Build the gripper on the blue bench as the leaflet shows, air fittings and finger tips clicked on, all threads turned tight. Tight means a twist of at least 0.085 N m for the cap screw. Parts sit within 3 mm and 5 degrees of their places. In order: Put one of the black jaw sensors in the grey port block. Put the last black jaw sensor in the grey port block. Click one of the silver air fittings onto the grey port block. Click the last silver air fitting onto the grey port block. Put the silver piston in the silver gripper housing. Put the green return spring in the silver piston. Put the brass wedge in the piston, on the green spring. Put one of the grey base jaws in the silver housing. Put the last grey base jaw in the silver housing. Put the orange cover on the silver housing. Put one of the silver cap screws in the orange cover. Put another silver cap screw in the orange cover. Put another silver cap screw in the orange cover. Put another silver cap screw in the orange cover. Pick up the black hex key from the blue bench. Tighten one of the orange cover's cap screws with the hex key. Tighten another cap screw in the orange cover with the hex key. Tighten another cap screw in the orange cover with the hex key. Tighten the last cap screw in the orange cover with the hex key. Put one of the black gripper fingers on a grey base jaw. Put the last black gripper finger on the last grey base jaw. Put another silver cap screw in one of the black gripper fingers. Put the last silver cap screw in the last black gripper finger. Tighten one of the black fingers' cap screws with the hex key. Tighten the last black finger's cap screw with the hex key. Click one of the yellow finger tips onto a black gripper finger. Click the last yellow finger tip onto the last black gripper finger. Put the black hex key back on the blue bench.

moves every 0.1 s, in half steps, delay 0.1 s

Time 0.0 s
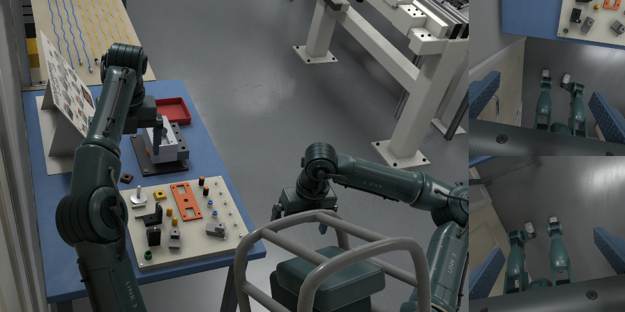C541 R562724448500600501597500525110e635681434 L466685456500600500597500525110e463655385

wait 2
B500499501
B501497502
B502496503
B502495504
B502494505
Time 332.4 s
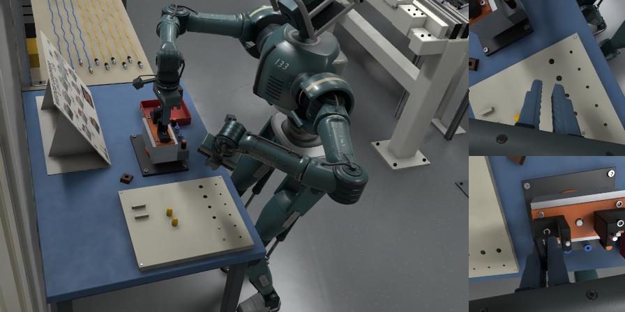C541 R476752572499600500467500595005e475704647 L514754532484588545591531473014e592709478

R500504500500618500500
R500504500500618500500
R500504500500620500500
R500504500500618500500
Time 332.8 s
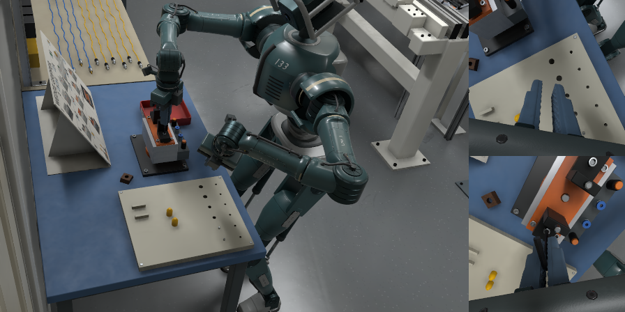C541 R476752572499600500553501585005e475703647 L514754532484588545591531473014e592709478

R500504500500618500500
R499504498500618500500
R499504498500618500500
R499504498500618500500
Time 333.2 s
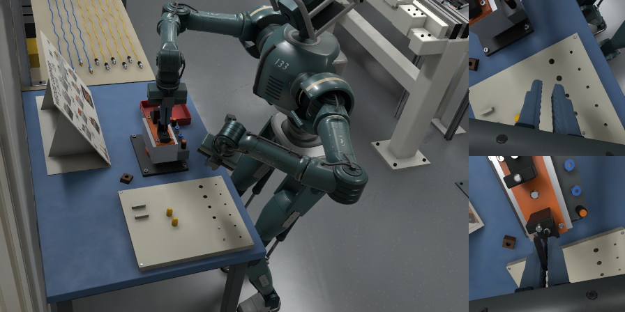C541 R476752572499600500599501511005e475702647 L514754532484588545591531473014e592709478

R499504498500618500500
R499504498500618500500
R499504498500618500500
R499504498500618500500
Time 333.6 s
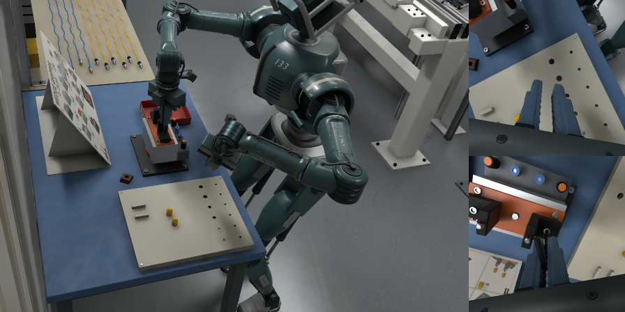C541 R476752572499600500571501429005e475701647 L514754532484588545591531473014e592709478

R499504498498618501500
R499504498498618501500
R499504498500620500500
R499504498500618500500
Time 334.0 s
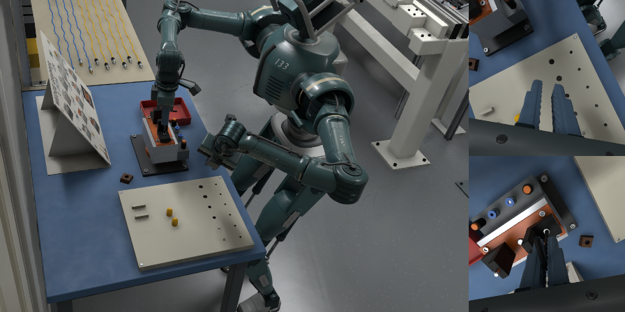C541 R476752572499600500490500401005e475699647 L514754532484588545591531473014e592709478

R499504498500618500500e502486504
R499504498500620500500
R500504500500612500500
R499504498500570500500
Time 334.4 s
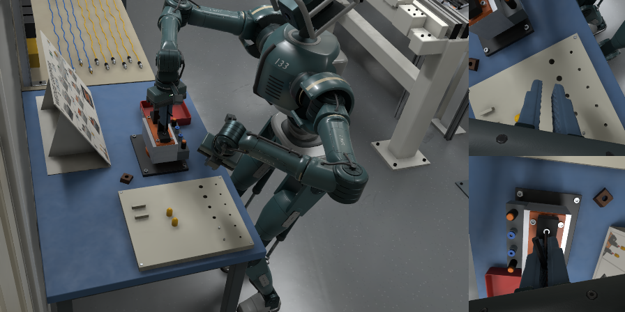C541 R476752572499600500417499445005e476697647 L514754532484588545591531473014e592709478

R499504498500526500500
hold
hold
R500502500500488500500
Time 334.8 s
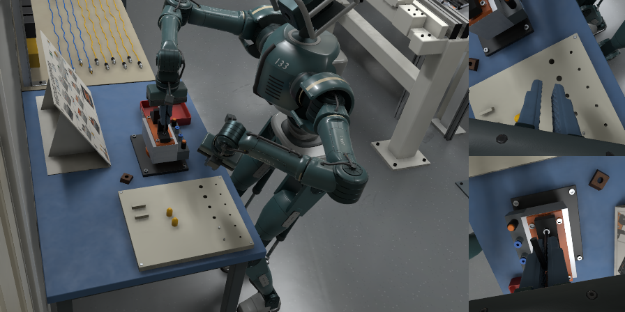C541 R476752572499600499407499463005e476696647 L514754532484588545591531473014e592709478

R500496500500478500500
R500478500500482500500
R498456501500488500500
R498438505500466500500
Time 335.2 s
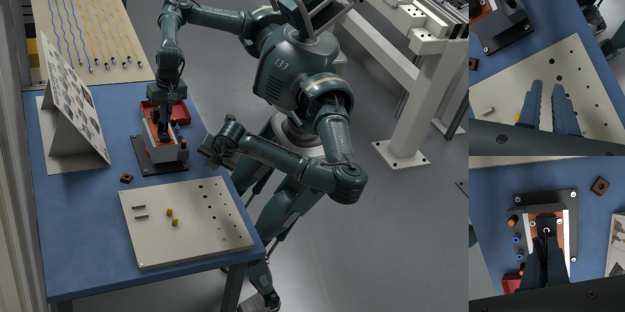C541 R476749572499600499412499452005e476695647 L514754532484588545591531473014e592709477

R497430511500434500500
R493446517500408500500
R494470519500394500500
R494484519500388500500
